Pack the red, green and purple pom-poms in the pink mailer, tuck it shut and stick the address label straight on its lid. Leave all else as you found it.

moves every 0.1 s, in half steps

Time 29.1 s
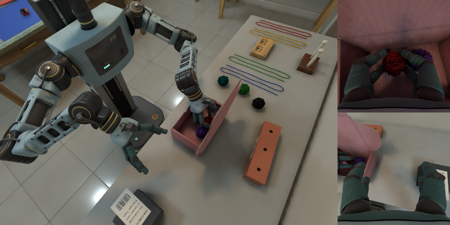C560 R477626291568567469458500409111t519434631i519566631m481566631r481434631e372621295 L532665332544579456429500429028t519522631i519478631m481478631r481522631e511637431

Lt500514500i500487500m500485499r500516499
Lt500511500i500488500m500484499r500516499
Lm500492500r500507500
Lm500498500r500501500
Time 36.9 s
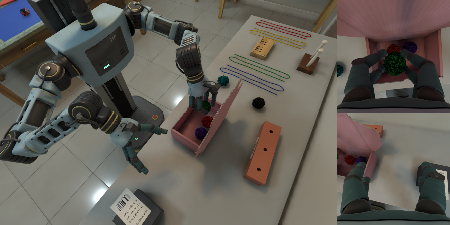C560 R477626291567567469458500409111t519434631i519566631m481566631r481434631e372621295 L525642336530591472430501428028t519522631i519478631m481477631r481523631e510622422

L458508468504504507500
L480504486m500502500
hold
Lr500499500
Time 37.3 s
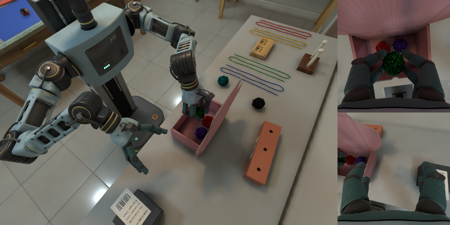C560 R477626291568567469458500409111t519434631i519566631m481566631r481434631e372621295 L519643332526593474429500429028t519522631i519478631m481478631r481521631e507621417

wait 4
L501500504
Lr500499500
L501498504
Lm500502499
hold
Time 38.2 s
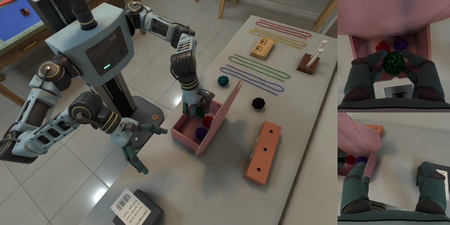C560 R477626291568567469458500409111t519434631i519566631m481566631r481434631e372621295 L519643332526593473429500429028t519522631i519478631m481478631r481522631e507621417

hold
L500510503
L498522504
L498544504m500501500
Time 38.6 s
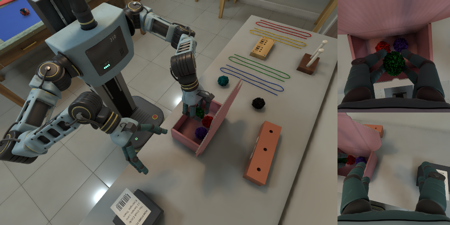C560 R477626291568567469458500409111t519434631i519566631m481566631r481434631e372621295 L519646332526593473429500429028t519522631i519478631m481479631r481522631e507622418

L501560504
L501572504r500498500
L500574503m500501500
L500566503
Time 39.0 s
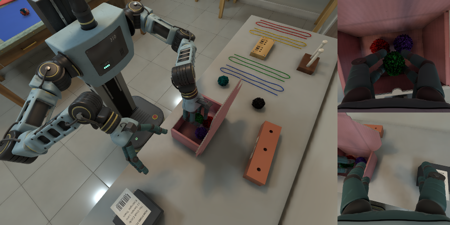C560 R477626291568567469458500409111t519434631i519566631m481566631r481434631e372621295 L520658332526593473429500429028t519522631i519478631m481478631r481522631e508628420

L500554503
L498538504m500501500
L498524504
hold
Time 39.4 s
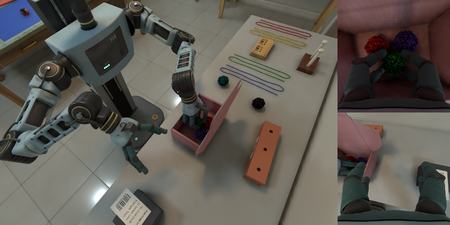C560 R477626291568567469458500409111t519434631i519566631m481566631r481434631e372621295 L519664332526593473429500429028t519522631i519478631m481478631r481522631e508631421

hold
hold
hold
Rt500512500i500488500m500488500r500512500 Lt500513501i500486500m500488500r500512500
Lt500517500i500482499m500485499r500516499
